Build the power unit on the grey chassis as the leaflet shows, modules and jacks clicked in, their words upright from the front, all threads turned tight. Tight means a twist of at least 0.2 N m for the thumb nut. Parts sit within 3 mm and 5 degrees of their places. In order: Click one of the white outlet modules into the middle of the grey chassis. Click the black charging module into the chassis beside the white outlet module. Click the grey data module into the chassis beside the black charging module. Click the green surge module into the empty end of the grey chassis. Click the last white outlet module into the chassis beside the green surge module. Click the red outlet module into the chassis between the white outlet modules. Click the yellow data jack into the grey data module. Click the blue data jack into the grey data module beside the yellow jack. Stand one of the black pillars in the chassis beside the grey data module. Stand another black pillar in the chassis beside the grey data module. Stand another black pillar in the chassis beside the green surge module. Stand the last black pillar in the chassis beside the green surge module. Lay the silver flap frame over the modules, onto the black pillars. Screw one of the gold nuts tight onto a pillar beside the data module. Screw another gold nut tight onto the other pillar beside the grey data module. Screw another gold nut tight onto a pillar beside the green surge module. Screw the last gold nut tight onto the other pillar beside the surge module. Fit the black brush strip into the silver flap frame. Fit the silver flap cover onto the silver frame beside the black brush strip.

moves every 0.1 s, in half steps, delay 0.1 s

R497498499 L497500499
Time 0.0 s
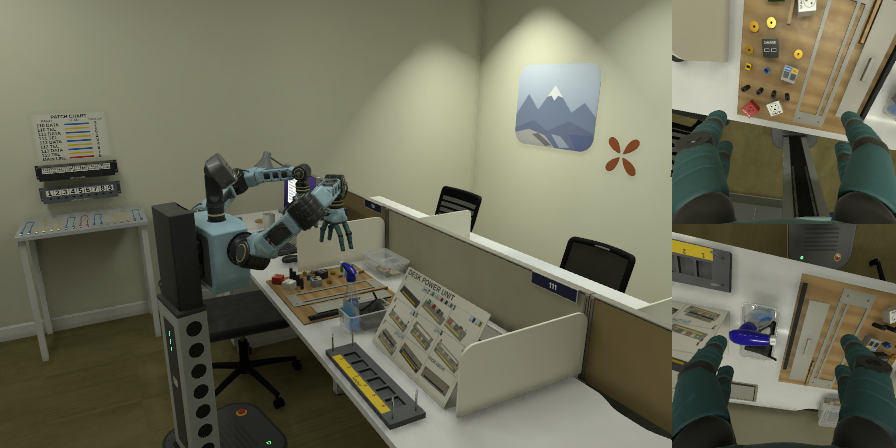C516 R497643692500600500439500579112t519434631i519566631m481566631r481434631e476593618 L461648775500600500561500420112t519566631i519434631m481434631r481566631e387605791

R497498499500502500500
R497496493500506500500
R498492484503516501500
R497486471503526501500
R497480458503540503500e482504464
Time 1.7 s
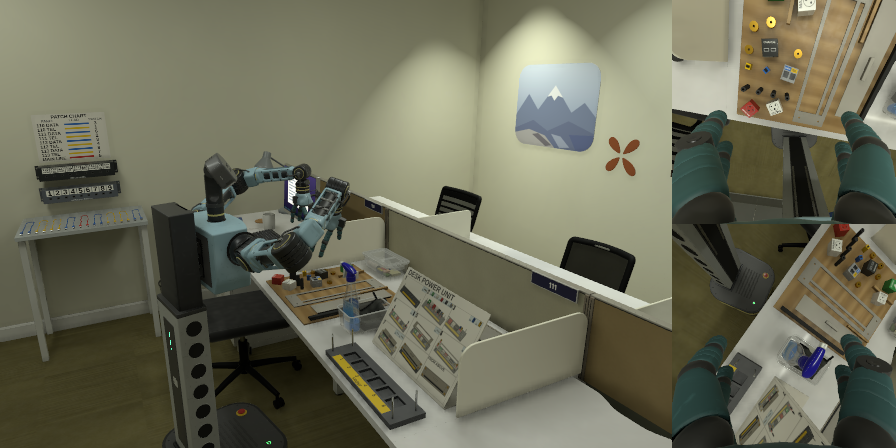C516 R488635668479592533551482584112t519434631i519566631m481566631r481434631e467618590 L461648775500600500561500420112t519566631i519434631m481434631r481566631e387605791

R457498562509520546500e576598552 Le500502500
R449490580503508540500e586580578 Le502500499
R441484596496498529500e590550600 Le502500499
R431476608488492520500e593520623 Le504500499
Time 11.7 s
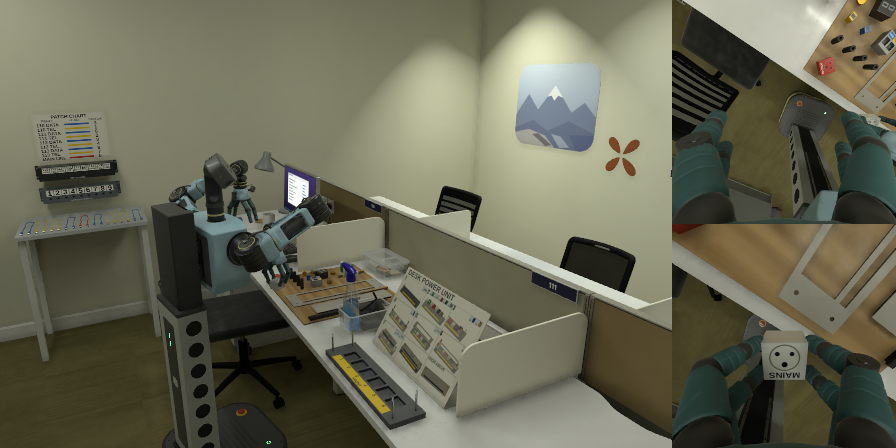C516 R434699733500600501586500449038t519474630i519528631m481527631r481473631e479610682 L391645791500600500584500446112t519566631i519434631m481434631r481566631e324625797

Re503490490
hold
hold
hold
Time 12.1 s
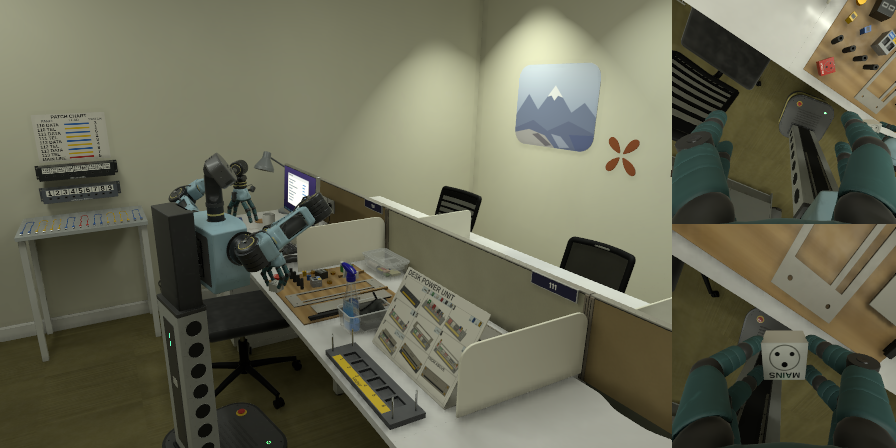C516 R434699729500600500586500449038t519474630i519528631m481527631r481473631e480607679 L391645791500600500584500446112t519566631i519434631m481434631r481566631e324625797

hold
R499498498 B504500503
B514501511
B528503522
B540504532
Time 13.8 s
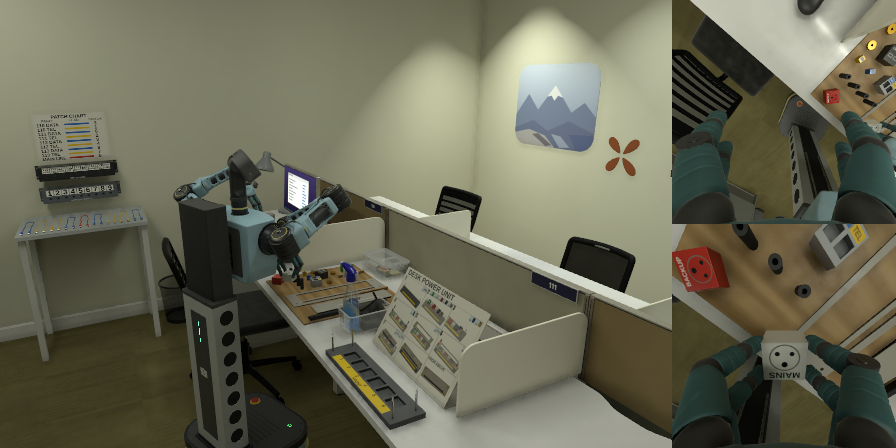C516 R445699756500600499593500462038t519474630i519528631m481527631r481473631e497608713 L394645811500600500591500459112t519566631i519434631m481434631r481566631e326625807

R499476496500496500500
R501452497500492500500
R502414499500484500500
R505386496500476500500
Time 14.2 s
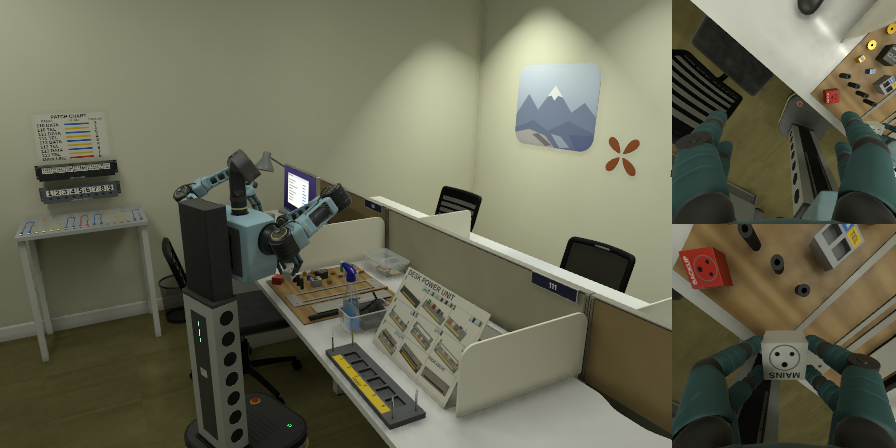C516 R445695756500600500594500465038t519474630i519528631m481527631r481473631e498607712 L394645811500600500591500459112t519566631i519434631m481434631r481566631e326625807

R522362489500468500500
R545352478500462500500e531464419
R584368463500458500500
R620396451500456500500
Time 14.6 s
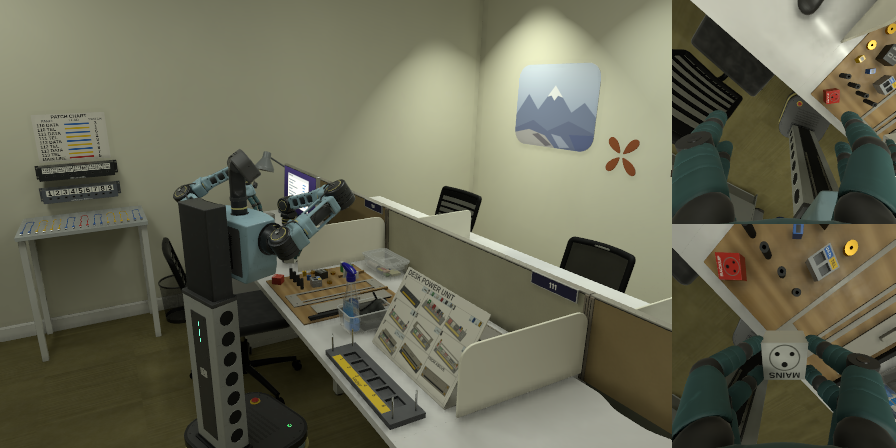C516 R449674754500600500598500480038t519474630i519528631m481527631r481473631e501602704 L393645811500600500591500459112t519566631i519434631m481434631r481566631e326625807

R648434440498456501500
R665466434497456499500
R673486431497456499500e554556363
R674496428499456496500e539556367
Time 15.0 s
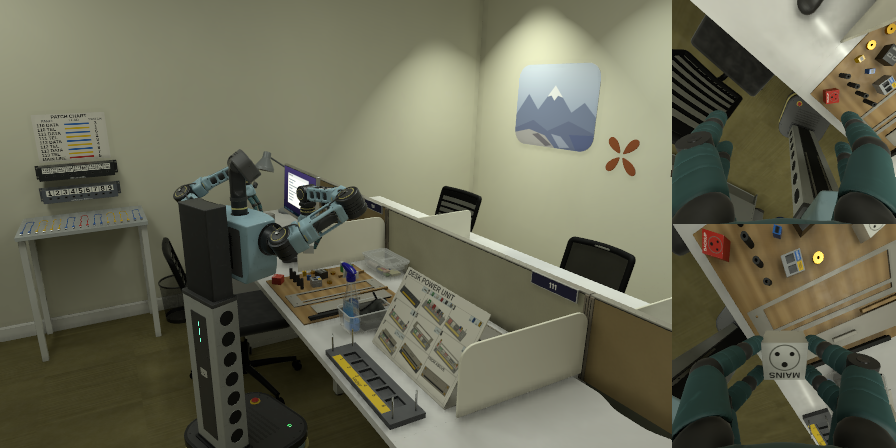C516 R471664746499600501600501504038t519474630i519528631m481527631r481473631e511604684 L394645811500600500591500459112t519566631i519434631m481434631r481566631e326625807

R674500428499456496500e525556372
R673502426499456496500e513558385
R674502428497456499500e506556399
R676502428497458499500e499550415
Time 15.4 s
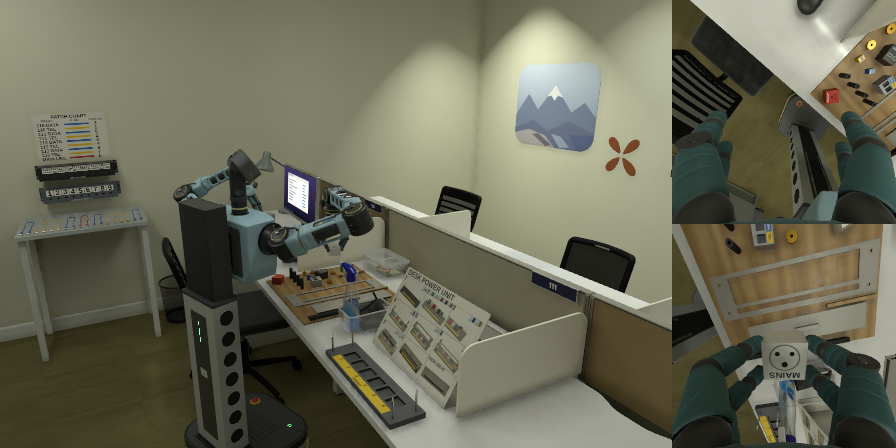C516 R497663735499600501596501527038t519474630i519528631m481527631r481473631e516613663 L394645811500600500591500459112t519566631i519434631m481434631r481566631e326625806

R676502428497458497500e496544429
R676502428499458496500e494534445
R671500421499456496500
R663500411499456496500
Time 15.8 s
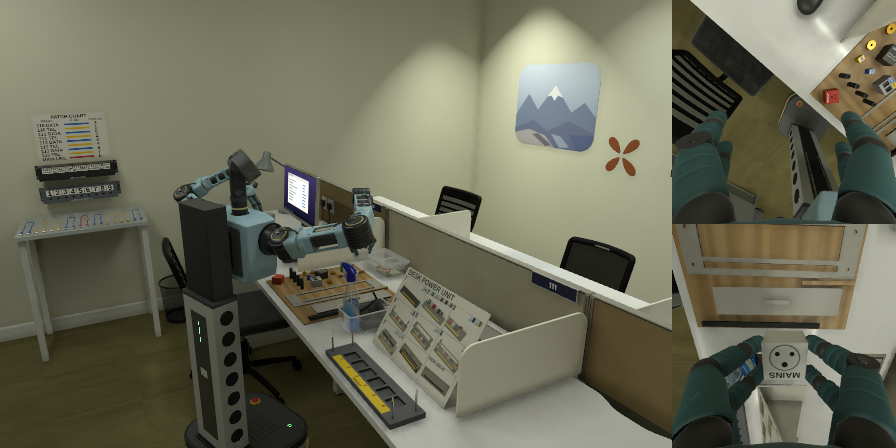C516 R524663725499600500588501548038t519474630i519528631m481527631r481473631e516620650 L394645811500600501591500459112t519566631i519434631m481434631r481566631e326625806

R640500386499456496500
R612502362499456496500
R568500338499456498500
R530500323499456498500
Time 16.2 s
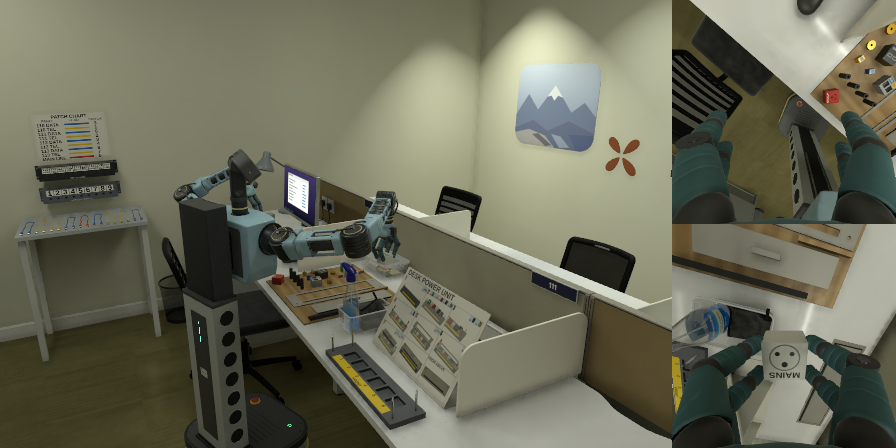C516 R545663707499600500574500567038t519474630i519528631m481527631r481473631e514626642 L394645811500600500591500459112t519566631i519434631m481434631r481566631e326625806

R497500315497458499500
R477502314497458499500
R469502315497456499500e408562401
R465502316497456499500e395542406
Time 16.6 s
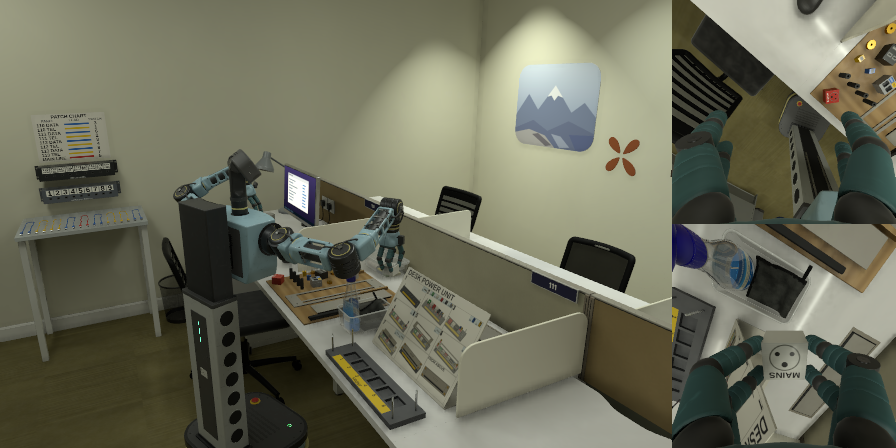C516 R546663680500600501556499583038t519474630i519528631m481527631r481473631e504636625 L394645810500600500591500459112t519566631i519434631m481434631r481566631e326625806

R464500314496456500500e387516413
R462498313496458500500e382498423
R461496311496458500500e372476430
R462496313496458500500e371456443 Le500498500
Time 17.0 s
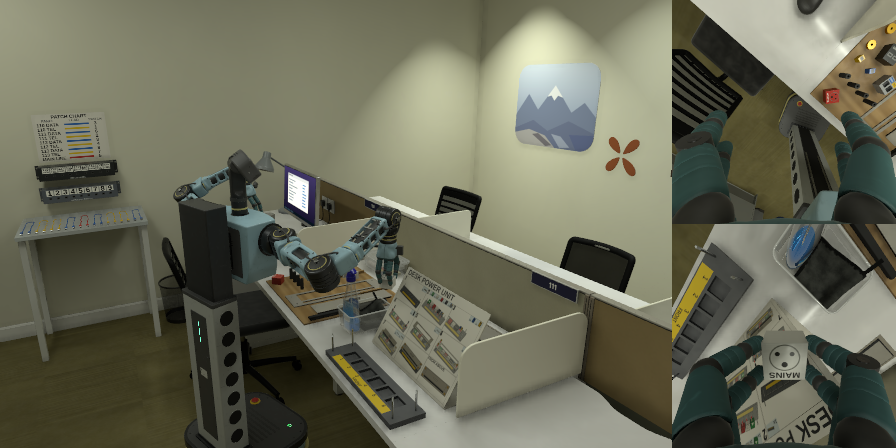C516 R541664652500600501536499593038t519474630i519528631m481527631r481473631e487641611 L394645811500600501591500459112t519566631i519434631m481434631r481566631e326625807

R462496313496456500500e371432456
R462496313496456500500e377416470
R462496313497456499500t500527490m500457477e393422484
R464500314497456499500e422450492
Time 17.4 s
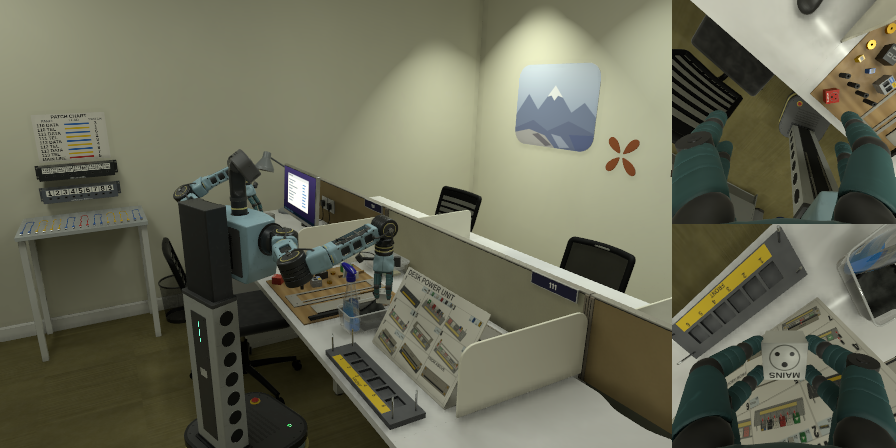C516 R535664623500600501513499599038t519474630i519528631m481527631r481473631e467634603 L394645810500600501591501459112t519566631i519434631m481434631r481566631e326625807

R467520320497456499500
R467550333497456499500
R472596363497456499500
R477632397496458500500
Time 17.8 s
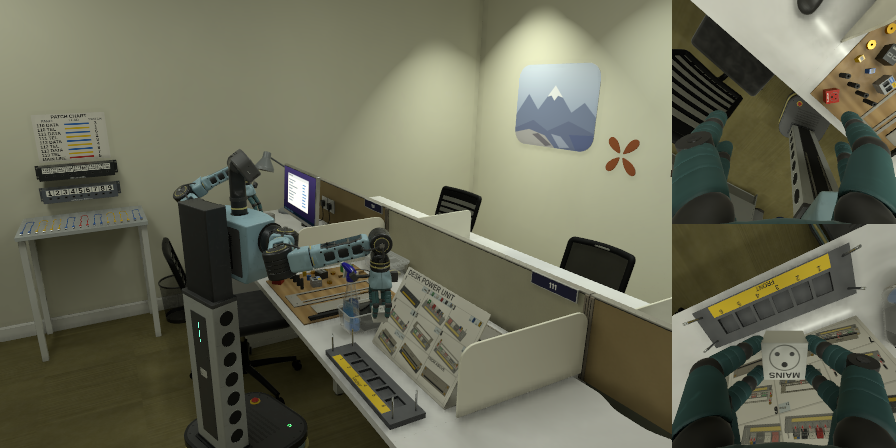C516 R530668596500600502490498599038t519474630i519528631m481527631r481473631e456628602 L394645810500600501591500459112t519566631i519434631m481434631r481566631e326625807

R486656437496458500500
R492664469496460500500
R496652489497464499500
R497634497497470499500
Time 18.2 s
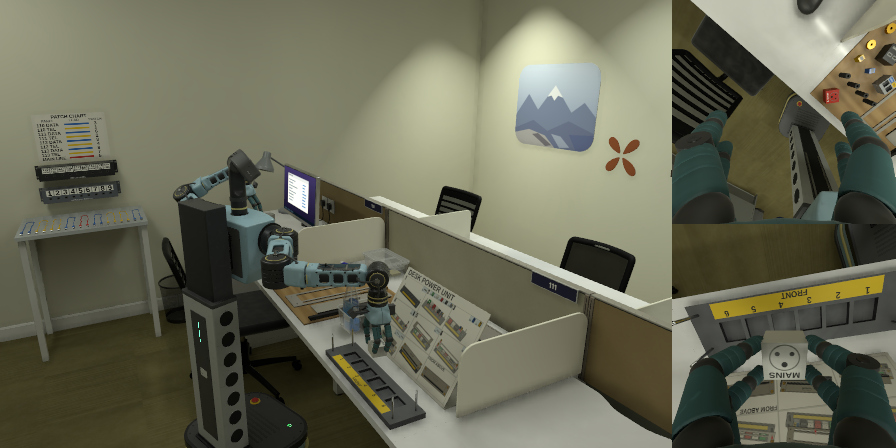C516 R528691586500600501468499595038t519474630i519528631m481527631r481473631e453635602 L394645810500600501591500459112t519566631i519434631m481434631r481566631e326625807

R497606499497478499500
R498580501e501530502
R498550501
hold
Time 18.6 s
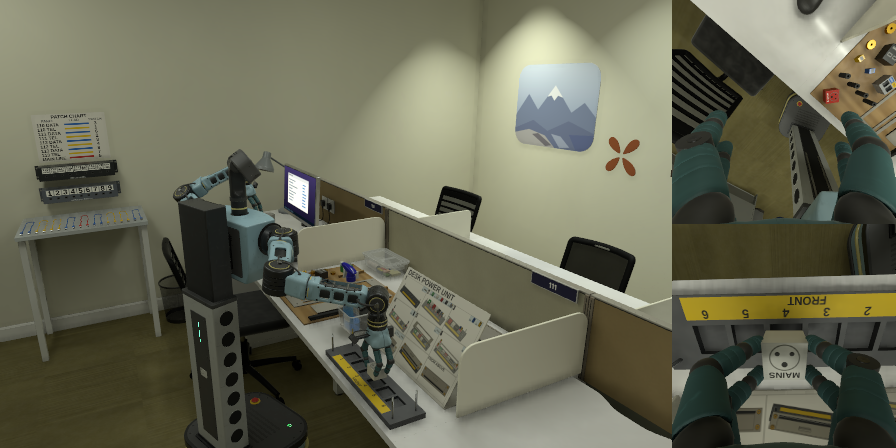C516 R528708586500600500458500591038t519474630i519528631m481527631r481473631e454640602 L394645810500600501591500459112t519566631i519434631m481434631r481566631e326625807

hold
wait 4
R499500503
hold
hold
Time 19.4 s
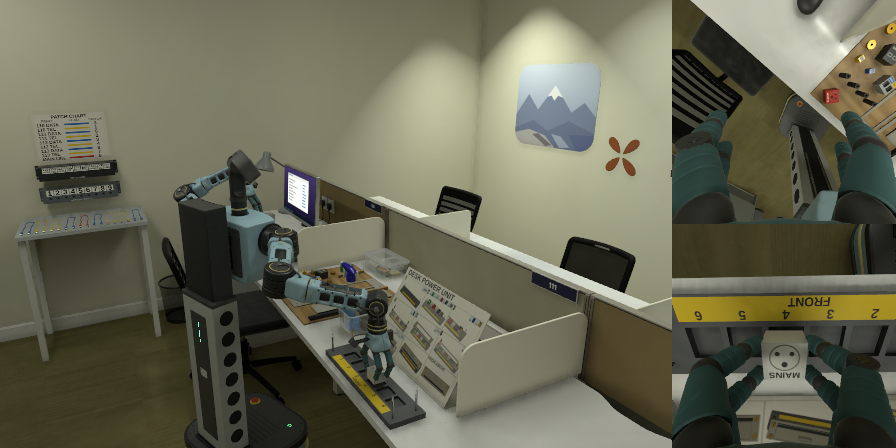C516 R528710586500600500457500590038t519474630i519528631m481527631r481473631e454642602 L394645810500600501591500459112t519566631i519434631m481434631r481566631e326625807

R499498503
hold
R498498501
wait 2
R498504501
R498508501502500499500
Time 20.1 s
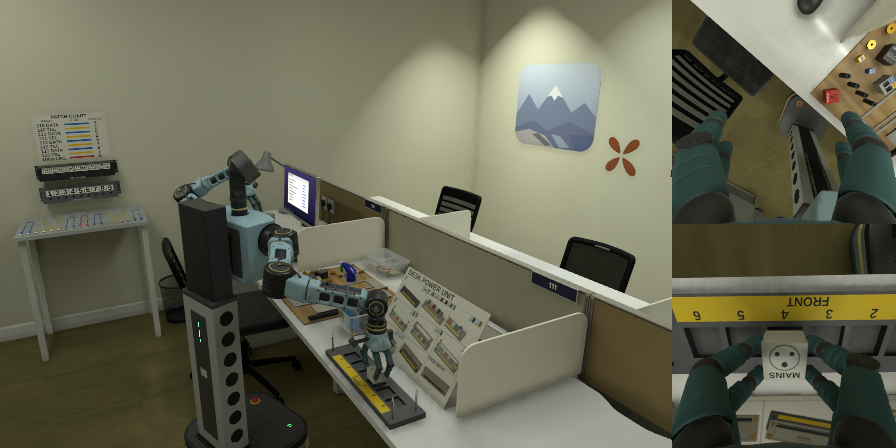C516 R527710586500600500457500590038t519474630i519528631m481527631r481473631e454642602 L394645810500600501591500459112t519566631i519434631m481434631r481566631e326625807

R496512501501498497500
R496512501
R496512501
R498512501
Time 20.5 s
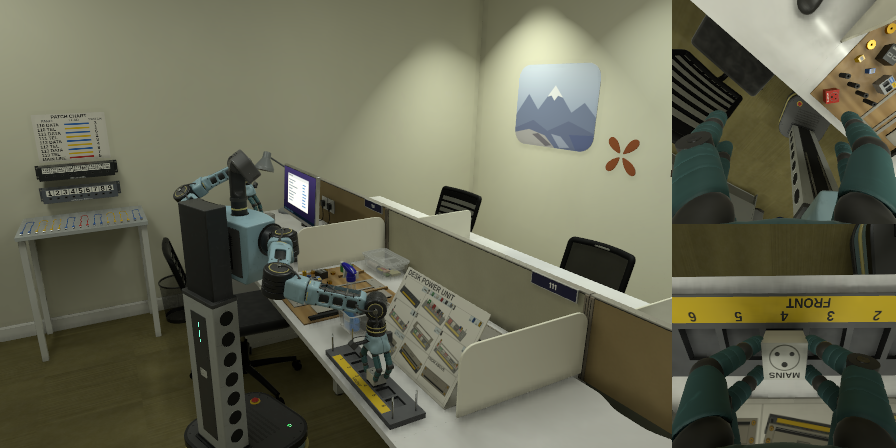C516 R527712586501600500456500590038t519474630i519528631m481527631r481473631e453643602 L394645810500600501591500459112t519566631i519434631m481434631r481566631e326625807

R498512501
R500512500
R500512500
R498514501
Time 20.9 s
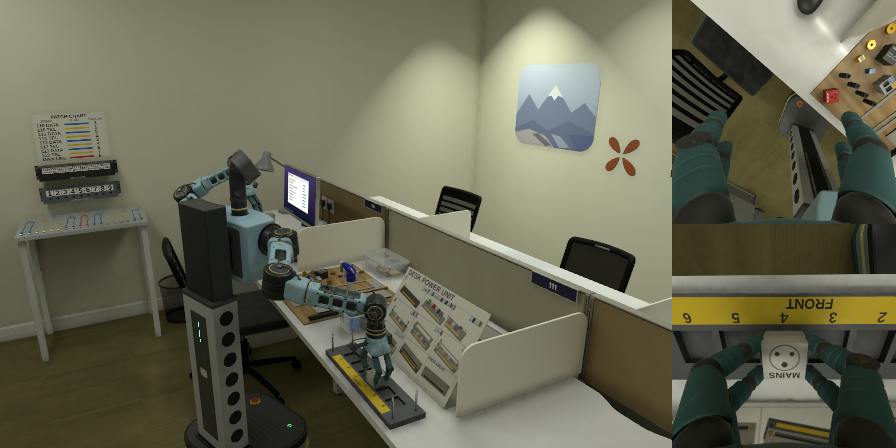C516 R527714586501600500456500590038t519474630i519528631m481527631r481473631e453643602 L394645810500600501591500459112t519566631i519434631m481434631r481566631e326625807

R498518501
R500520500
R500522500
R500524500
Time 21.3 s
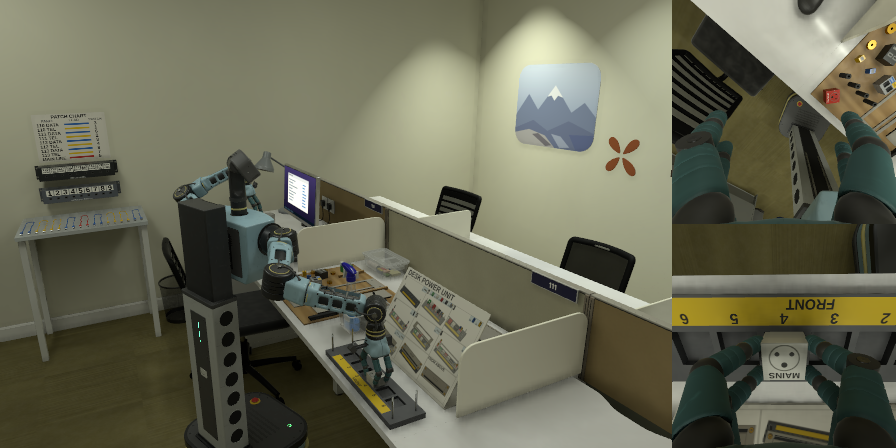C516 R527715586501600500456501590038t519474630i519528631m481527631r481473631e454644602 L393645811500600501591500459112t519566631i519434631m481434631r481566631e326625807

hold
Rt500528488i500458478m500458478
R500506500
R500496500
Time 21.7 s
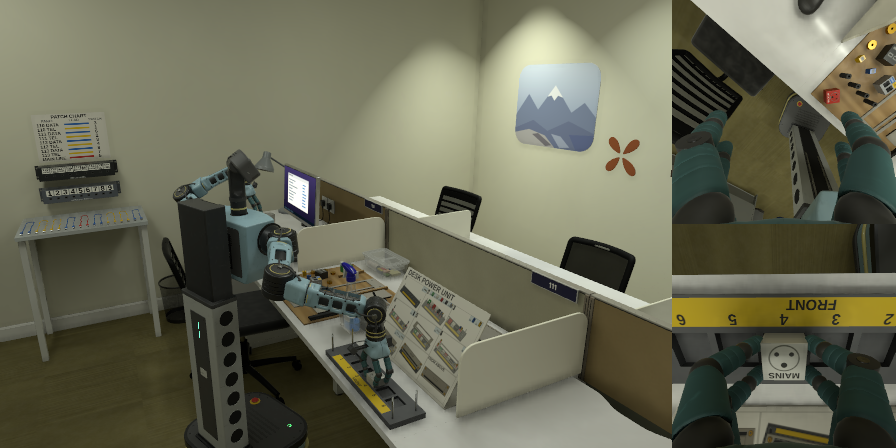C516 R527716586501600500456501590038t519473630i519527630m481527630r481473631e454644602 L393645811500600500591500459112t519566631i519434631m481434631r481566631e326625807

R498494501
R498494501
hold
hold
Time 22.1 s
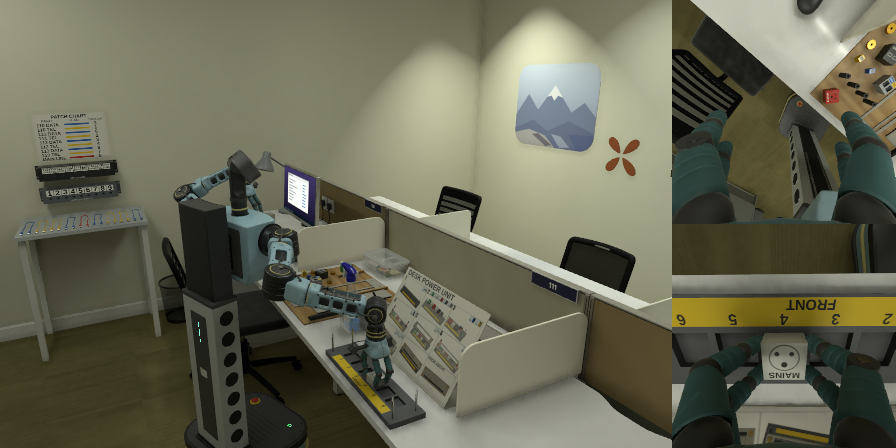C516 R527716586501600500456500590038t519473630i519527631m481527631r481473631e454644602 L394645810500600501591501459112t519566631i519434631m481434631r481566631e326625807

R498494501500500500500t500522493i500466486m500466486r500533486
Rt500508498i500488497m500488497r500512497
Rt500499500i500501500m500501500r500499500
Rt500497500i500503500m500503500r500497500
R498496501t500495500i500504500m500504500r500495500
Rt500492500i500507500m500507500r500492500
Rt500494501i500506500
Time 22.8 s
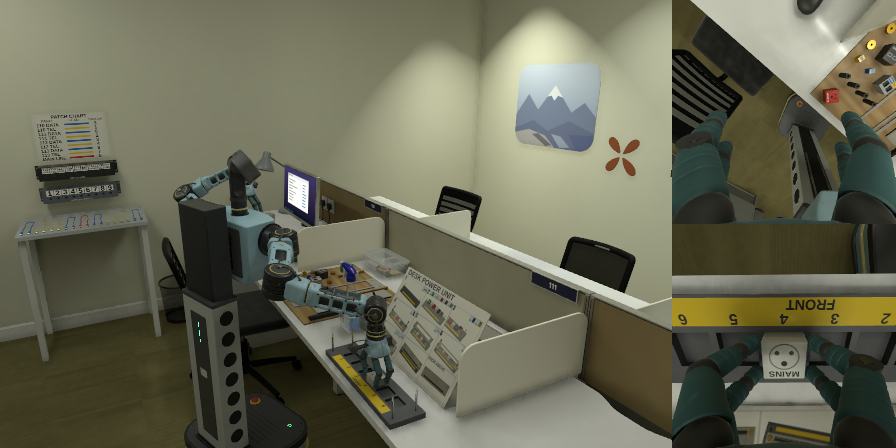C516 R527715586501600501456500590046t519469630i519531631m481531631r481469631e454643602 L394645810500600501591500459112t519566631i519434631m481434631r481566631e326625807

Ri500504500m500504500r500496500
Ri500501500
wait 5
R500494500e500500500 L498496501e500494500
R500482500e500486500 L498482501e500480500
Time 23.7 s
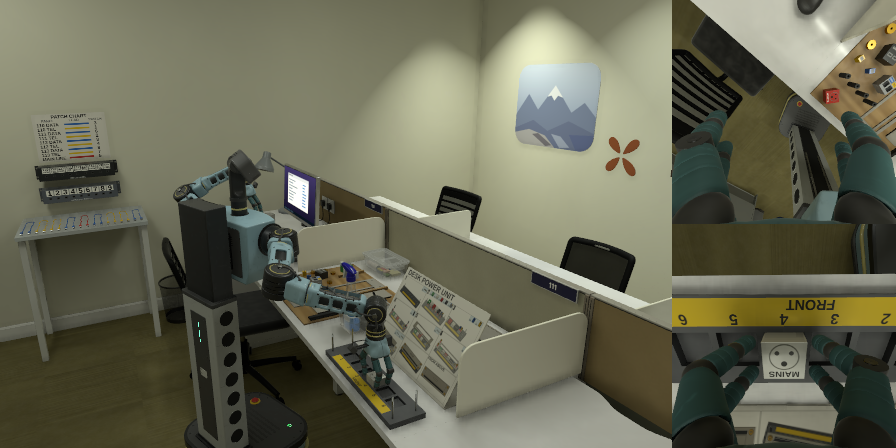C516 R527715586501600500456500590056t519464631i519536631m481536631r481464631e454643602 L394645810500600501591500459112t519566631i519434631m481434631r481566631e326625807

R500462500e500468500 L498464501e500462500
R498446501e500450500 L500446500e500448500
R498436501e498442501 L500436500e503440501
R498436501e500440500 L500438500e503438501
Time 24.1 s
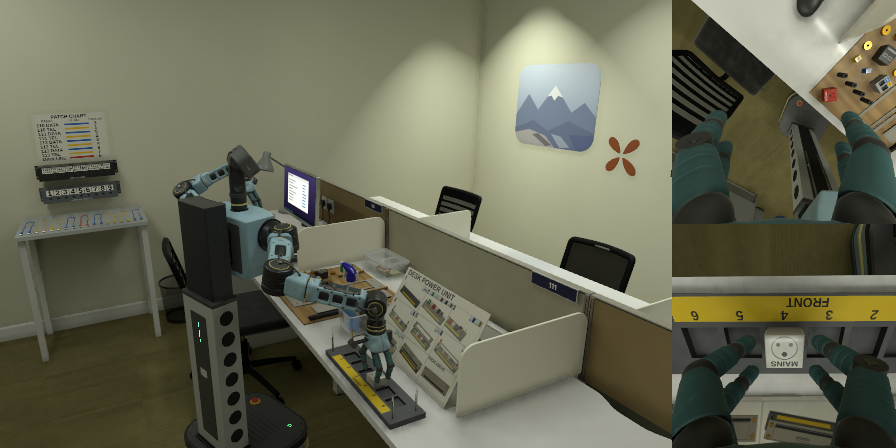C516 R527709586501600500456500590056t519464631i519536631m481536631r481464631e454640602 L394639810500600501591500459112t519566631i519434631m481434631r481566631e326621807

R498446501e500444500 L498448501e498444501
R498466501e500458500 L498468501
Re500476500
R500494500
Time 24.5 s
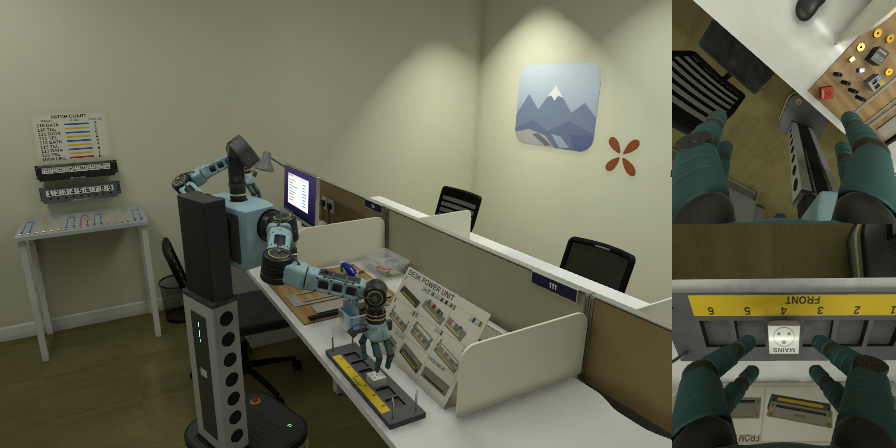C516 R527702586501600500456500590056t519464631i519536631m481536631r481464631e454631602 L394632810500600501591500459112t519566631i519434631m481434631r481566631e326612807

hold
hold
hold
R498476501500502500500
R498450501500504500500
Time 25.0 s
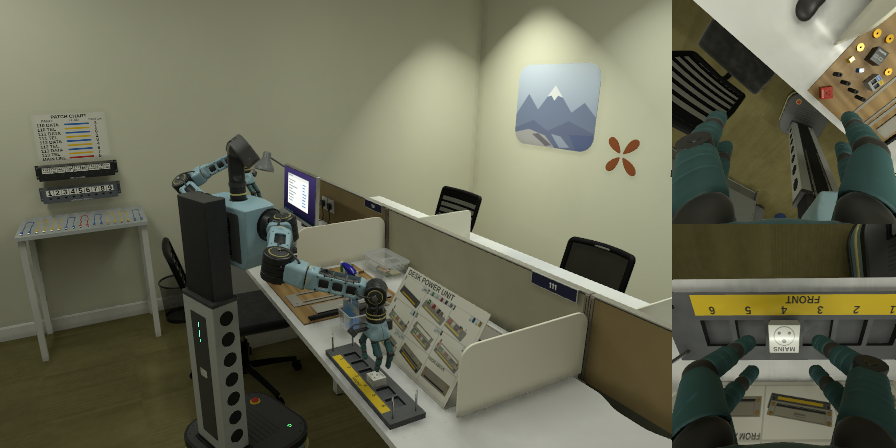C516 R527701586501600500456500590056t519464631i519536631m481536631r481464631e454630602 L394631810500600501591500459112t519566631i519434631m481434631r481566631e326612807

R499414503500510500500
R500384506500514500500
R503360525500520500500e490462497
R505350552500522500500
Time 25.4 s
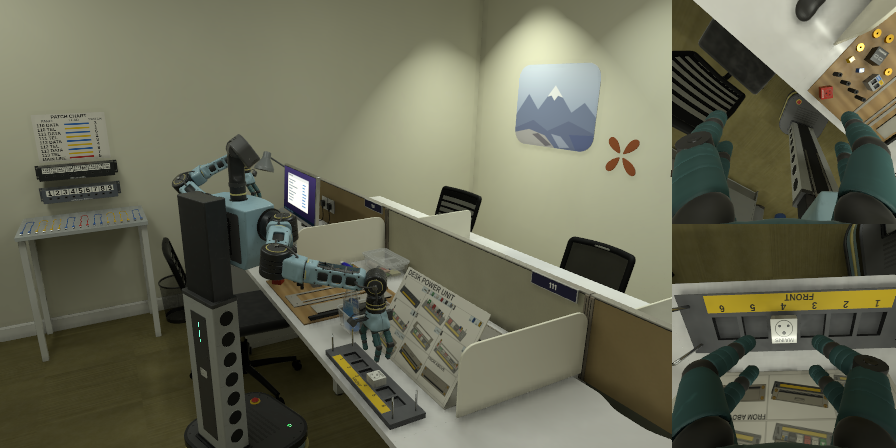C516 R527691586501600500460500592056t519464631i519536631m481536631r481464631e452626602 L394631810500600501591501459112t519566631i519434631m481434631r481566631e326612807

R510368593501524502500
R516398629501524502500
R521438659501526502500
R523468676503526501500
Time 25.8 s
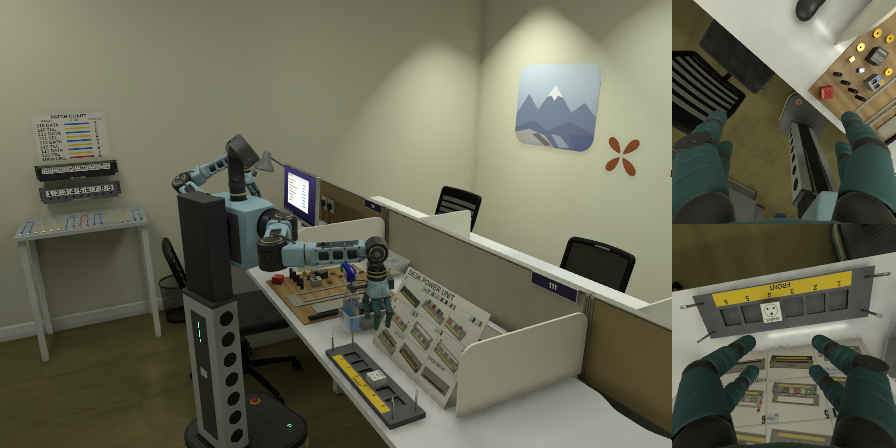C516 R529670597501600500472501596056t519464631i519536631m481536631r481464631e452620602 L394631810500600501591501459112t519566631i519434631m481434631r481566631e326611807

R524488684503526501500
R523496686503526501500e579500510
R524498688503526501500e591504514
R524498688503526501500
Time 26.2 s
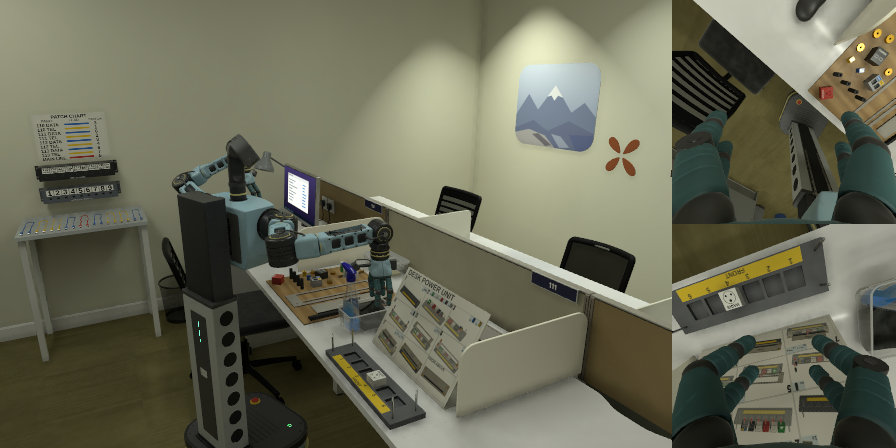C516 R533666625501600499485501599056t519464631i519536631m481536631r481464631e460618602 L394631810500600501591501459112t519566631i519434631m481434631r481566631e326611807

R524500688503526501500
R522500689502524499500
R521500687502524499500
R519500688504526499500
